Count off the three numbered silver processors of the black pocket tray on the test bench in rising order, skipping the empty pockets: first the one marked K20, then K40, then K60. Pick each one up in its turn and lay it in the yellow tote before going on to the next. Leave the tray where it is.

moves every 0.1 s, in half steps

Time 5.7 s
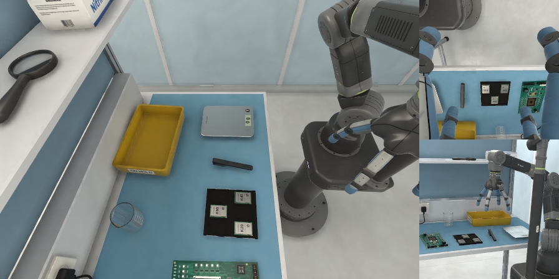C555 R582601304501600497425499434150t500414647i586500647m500586647r414500647e585572390

hold
Ri503500499r497500499
Ri511500495r489500495
Ri517500491r483500491
Ri521500487r479500487
Ri517500489r483500489
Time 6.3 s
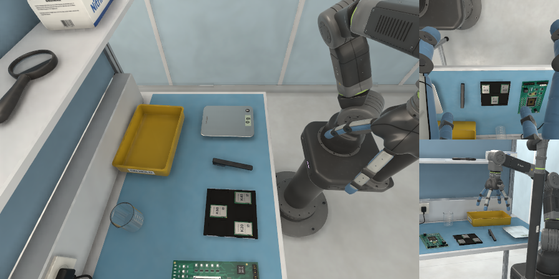C555 R582601304501600497425499434150t500414647i601500639m500586647r399500639e585572390

Ri512500492r488500492
Ri508500494r492500494
hold
Rt500501500
R498502500500502500500t500506500m500494500
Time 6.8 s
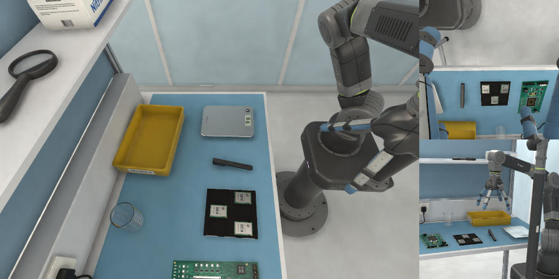C555 R582601304501600497425499434150t500414647i614500629m500586647r386500629e585572390

R496502499500506502500t500511500m500489500
R491506496501514504500t500512500m500489500
R486510492500522508500t500509500m500490500
R482516491500532510500t500507500m500489500
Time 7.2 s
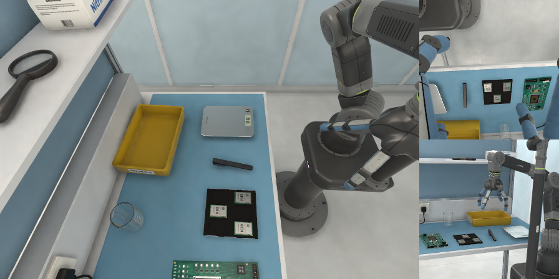C555 R581602303499600497421497439130t500427647i615500629m500573647r385500629e586572390

R478520490501538514500t500505500m500489500
R475522489499544515500t500505500m500489500
R473522489497544517500t500506500m500489500
R473522489495544515500t500507500m500489500
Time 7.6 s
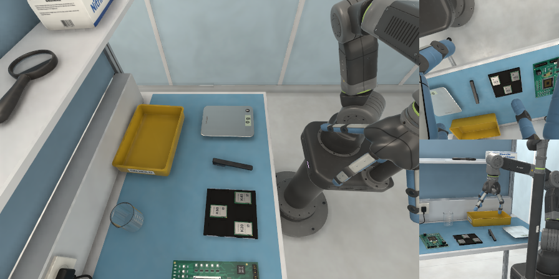C555 R576606301490599498409490460110t500434647i615500629m500560647r385500629e592569390

R473522489495544517500t500508500m500489500
R473522489495544515500t500508500m500489500
R473522489493544516500t500508500m500488497
R473522487491544516500t500508500m500488493
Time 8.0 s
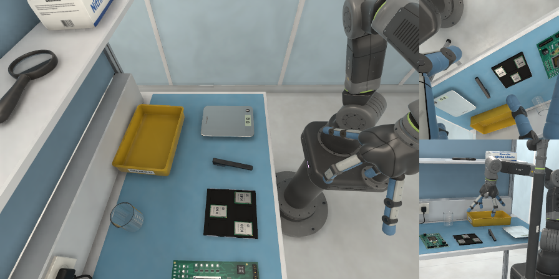C555 R571609299480598499403480485087t500444647i615500629m500547647r385500629e597566388

R475522487491542516500t500507500m500488490e522490490
R473522487491542516500t500510498m500488488e522490488
R473522489489542516500t500512494m500489492e520492488
R473522489489542516500t500512491m500496495
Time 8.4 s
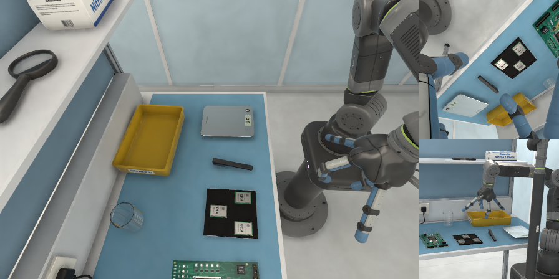C555 R566613297471596500405471512059t500456645i615500629m500531634r385500629e601565386

R475522489487542517500t500511490m500497499
R473522489485542517500t500512491m500498500
R473524489485542517500t500508498m500496499
R473522489483540518500i497500502m500488494r503500502
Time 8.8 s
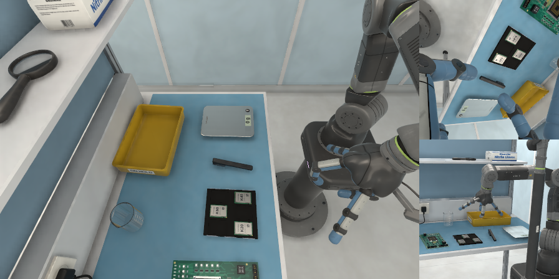C555 R562617295462592501414464537041t500471634i615500629m500528633r385500629e606563384

R475522487483540518500t500495502i500500499m500499500r500500499
R473522489481540518500t500499497i501500499r499500499
R473522487481540518500t500501497
R473524489481538518500t500504497
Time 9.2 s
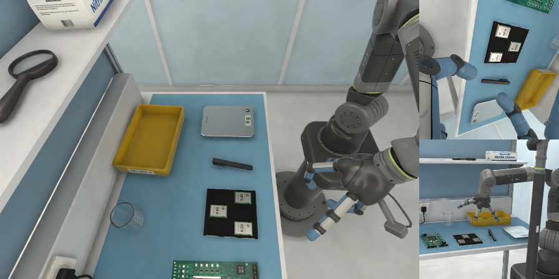C555 R557621293453588502430461560040t500470634i615500629m500526632r385500629e610562380

R473522487479538518500
R473522489479538518500m500501500
R473522489477538517500t500501500
R473524489477536517500
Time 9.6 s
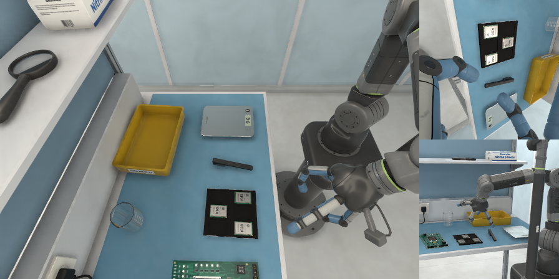C555 R552624291444583503450464579039t500472633i615500629m500527633r385500629e614561376

R473524489475534517500
R473524487475534519500
R473522489473534519500
R473522487473534519500
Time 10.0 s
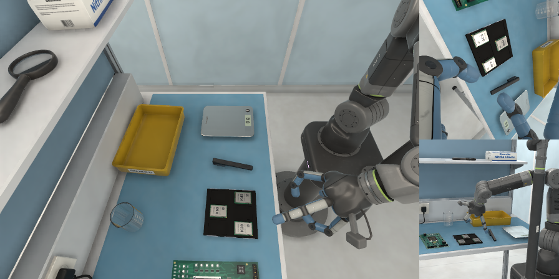C555 R547628289437577503472473592038t500473633i615500629m500527633r385500629e617561371

R473522489471534518500
R473524487471532518500
R473522489471530518500
R478520490475526517500
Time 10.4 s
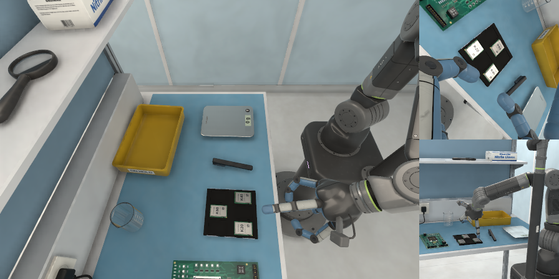C555 R542632287429571504493487599038t500473633i615500629m500527633r385500629e620561365

R480518492478522514500
R487512494483516509500
R491508496487512507500
R495504497
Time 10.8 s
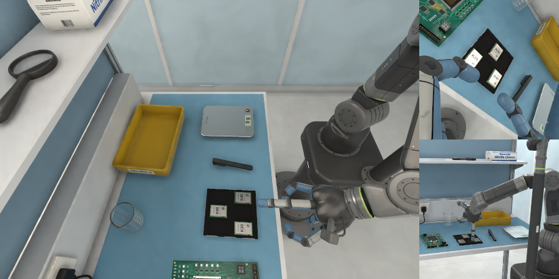C555 R539634286425566505505498600038t500473633i615500629m500527633r385500629e622561361

hold
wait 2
Rr499500499
Rr509500508
Rr512500510
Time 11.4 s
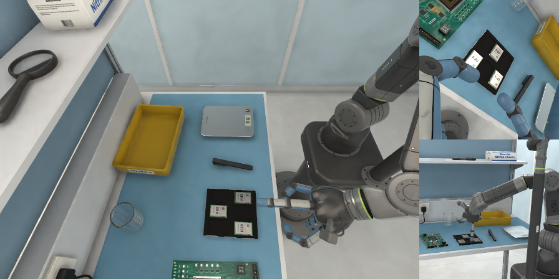C555 R539635285425566504506500600038t500473633i615500629m500527633r386500630e622561360

Rr513500510
Rr513500509
Rr513500508
Rr514500508
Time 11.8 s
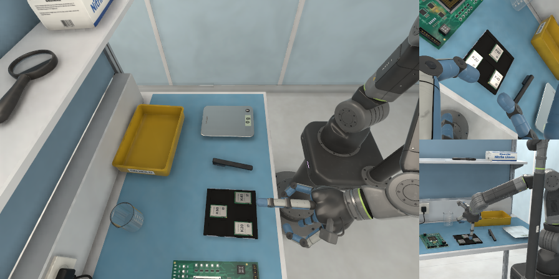C555 R539635285425566504506500600038t500473633i615500629m500527633r402500642e622561360

Rr514500507
Rr514500506
Rr515500506
Rr515500505
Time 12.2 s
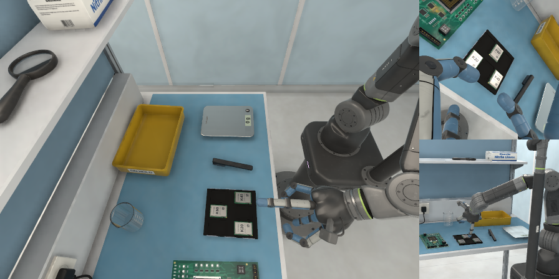C555 R539635285425566504506500600038t500473633i615500629m500527633r419500650e622561361

Rr515500504
Rr515500503
Rr515500503
R498502500r515500502
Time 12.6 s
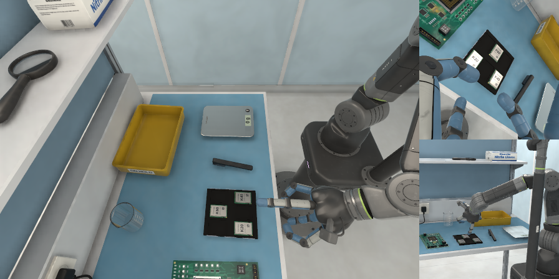C555 R539635285425566504506500600038t500473633i615500629m500527633r436500654e622561360

R496504501r516500501
R490510500500500498500r516500501
R486516501r515500500
R480522500499500494500r515500499
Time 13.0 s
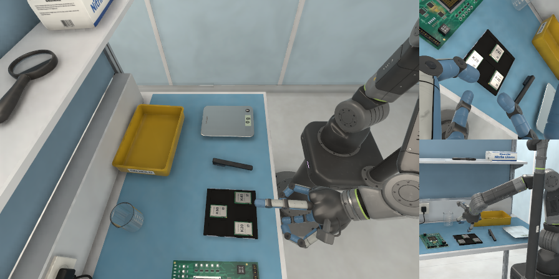C555 R538636285425566504506500600038t500473633i615500629m500527633r455500656e622561359

R476528501499500494500r515500498
R471534499498502492500r515500498e513508461
R467540500500502492500r515500497e513510453
R463544499500502490500r515500496e512514447
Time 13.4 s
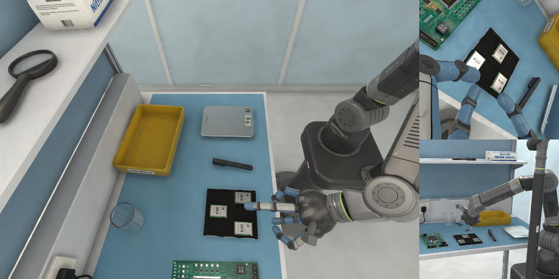C555 R533642285428569505507500600038t500474633i615500629m500527633r472500654e624563353

R459548500500500488500r515500495
R455550499498500488500r514500495
R457552498498500488500r514500494
R459552500498502488500r513500493e475516458
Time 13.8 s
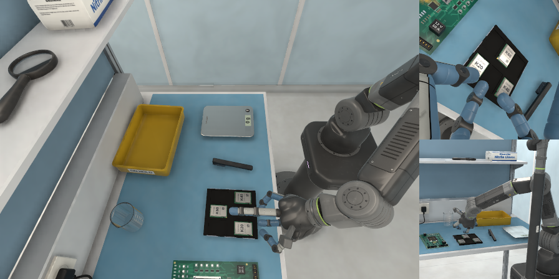C555 R526650285433574505507500600038t500473633i615500629m500527633r490500648e624566344

R463550499498500488500r513500493e471516465
R467546500498500490500r513500492e466512474
R473542499498500490500r512500492e468510482
R480534500498500492500r512500491e471508487
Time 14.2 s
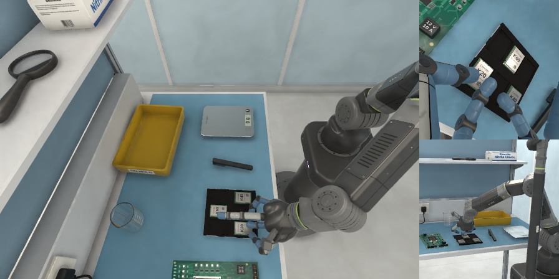C555 R521659285438578505508500600038t500473633i615500629m500527633r505500639e618568338

R484530501r511500491e476506492
R490524500497500496500r508500492e481504496
R492520502497500496500r505500494e483504497
R492516502499500496500r503500495e484502499
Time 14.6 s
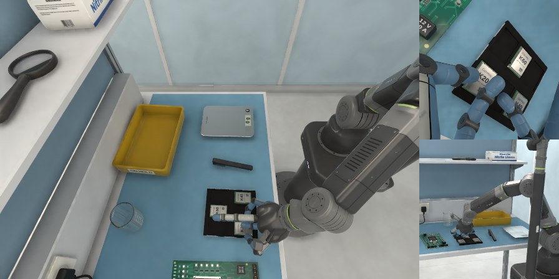C555 R518663285440580504508501600038t500473633i615500629m500527633r516500629e615569337

R492514502r503500495e485502499
R494514499500498498500r502500495e486502501
R496514501r502500495e486502501
R496514501497500496500r502500495
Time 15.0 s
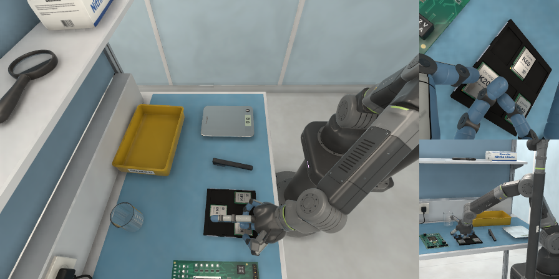C555 R517666285442581503507501600038t500473633i615500629m500527633r519500623e612570337

R496512501r502500495
R496510501r502500495
R496510499500500498500r501500495e486502503
R496508501r501500496
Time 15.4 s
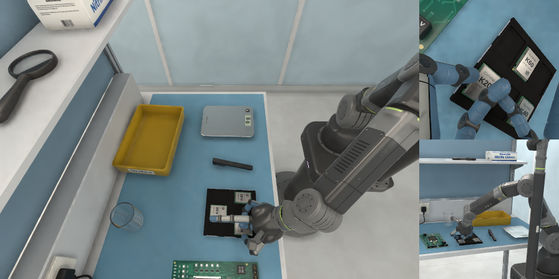C555 R517668285443582503508502600038t500473633i615500629m500527633r521500617e610570337

R496508501500500498500r501500496
R498506500r501500495
R498506500
Rr500500496
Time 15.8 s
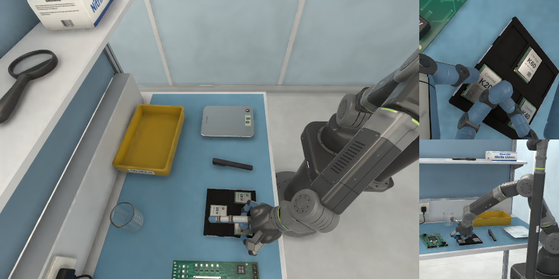C555 R516669285443582503508502600038t500473633i615500629m500527633r522500612e609570337

R500504500r500500496
Rr500500496
Rr500500495
Rr500500495
Rr500500495
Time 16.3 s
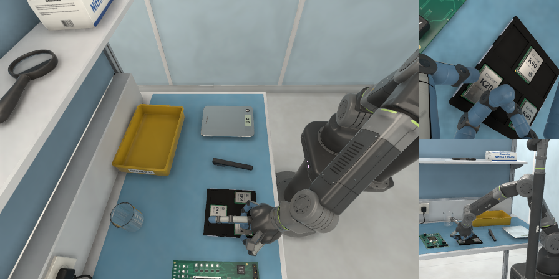C555 R516669285443582503508502600038t500473633i615500629m500527633r522500606e609570337

Rr500500495
Rr500500495
Rr499500496
Rr499500496
Rr499500496
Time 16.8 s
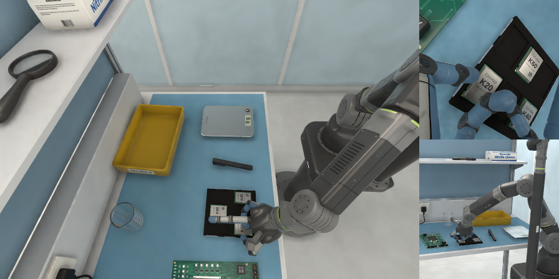C555 R516669285443582503508502600038t500473633i615500629m500527633r521500598e609570337

Rr499500496
hold
Rr500500499
hold
hold
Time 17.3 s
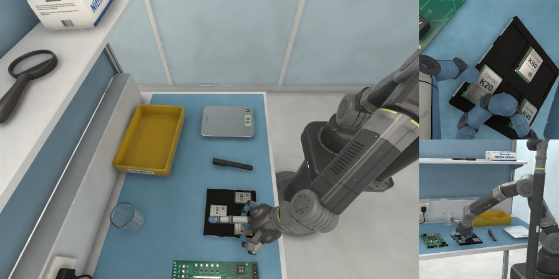C555 R516669285443582503508502600039t500473633i615500629m500527633r520500594e609570337

hold
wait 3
R498504500500500498500
R500510500
R500512500500498498500
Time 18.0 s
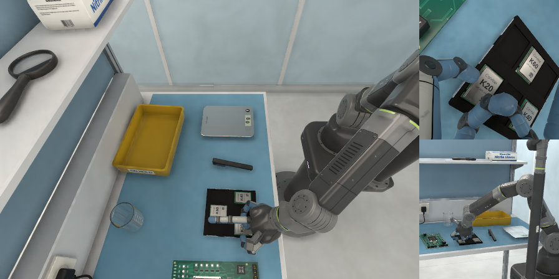C555 R516670285444583503508502600038t500473633i615500629m500527633r520500594e608570336

R500512500e489500504
R498508500
R498508500
R500508500
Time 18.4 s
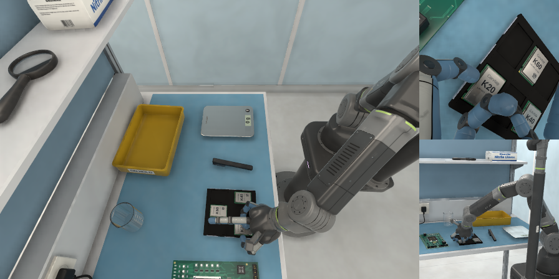C555 R516672285444583502507502600038t500473633i615500629m500527633r520500594e607571337

R502508500
R500506500
R500506500
R500508500
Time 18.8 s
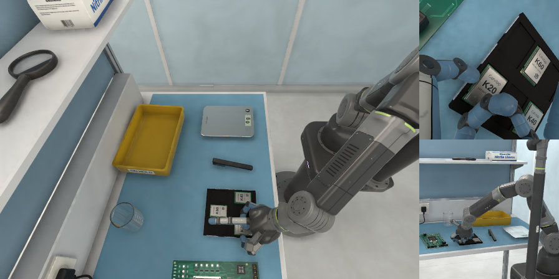C555 R516673285444583502507502600038t500473632i615500629m501527632r520500594e607571336

R500500500
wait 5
R500498500
hold
hold
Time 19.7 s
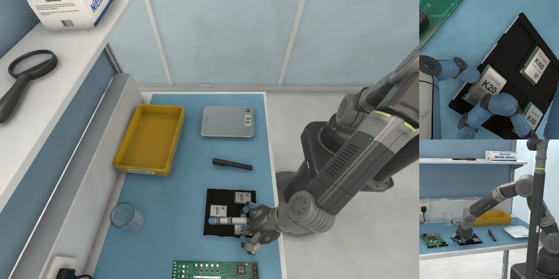C555 R516673285444583502507502600038t500473633i615500629m500527632r520500594e607571336

R500498500
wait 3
Rt500501502m500499501
hold
Rm500498500
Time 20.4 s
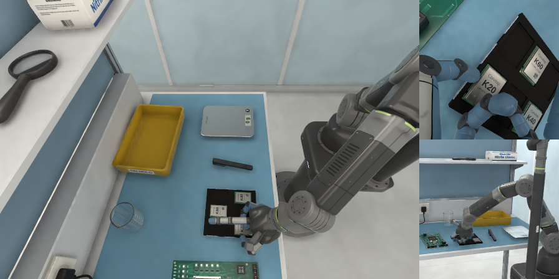C555 R516672285444583502507502600037t500474634i615500629m500527633r520500594e607571337

Rt500502501m500497499
Rt500504499
Rt500504499m500497499
Rt500504499m500497499
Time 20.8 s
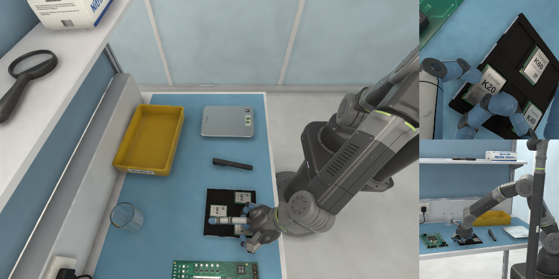C555 R516672285444583502507502600031t500477634i615500629m500524632r520500594e607571337

Rt500504498
Rt500504498m500497498
Rt500504498
hold
Rt500504498
hold
Rt500504498
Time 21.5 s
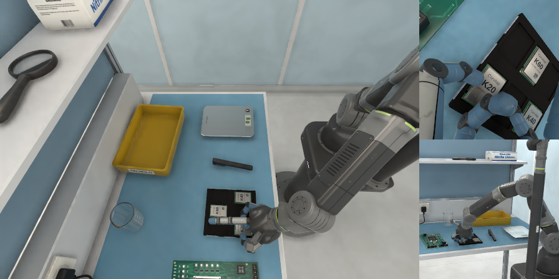C555 R516672285444583502507502600029t500480634i615500629m500524632r520500594e607571337

R500498500
R500494500
R500486500
R500476500
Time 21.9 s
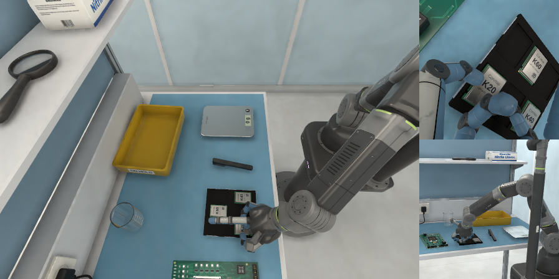C555 R516671285444583502507502600029t500480634i615500629m500525632r520500594e607570337

R500468500
R500460500
R500446500500502502500
R498430502501502506500
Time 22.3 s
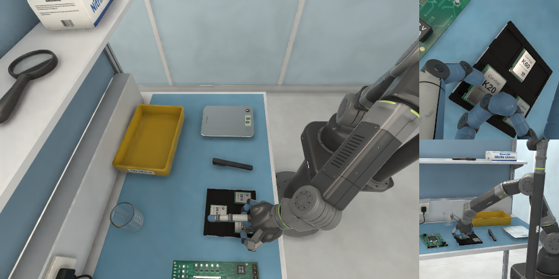C555 R516664285444583502507502600029t500480634i615500629m500525632r520500594e608569340

R491412514502504512500
R478404531505506513500
R454420558505512513500
R435448582505516513500
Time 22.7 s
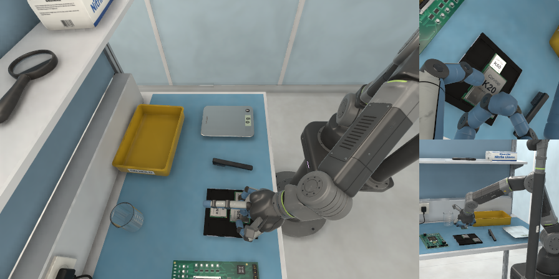C555 R511649291438578506511501599029t500481634i615500629m500525632r520500594e610566347

R422476599504520511500
R417490606506520511500e485504499
R417498606506522509500e482506491
R417498606504520511500e479508488
